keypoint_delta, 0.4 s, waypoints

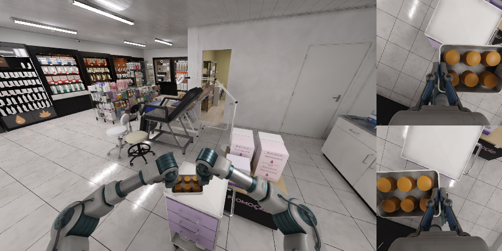R 70 522 444, 0 94 33, 100 -1 2, 2. L -77 524 441, 0 91 41, 100 0 1, 2. Base. Head 0 25. Camera 1636, 0 43 90, 100 0 0

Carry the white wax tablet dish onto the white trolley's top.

R500499499506500501497500501 L501499499494500501503500501 B616507435 E500500
